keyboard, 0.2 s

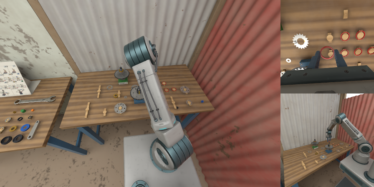R 76 600 634, 3 100 1, 99 -3 13, 41. Base. Head -7 52. Camera 729, 0 79 61, 100 0 0

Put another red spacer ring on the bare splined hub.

> a17 r33 s28 l1 x12
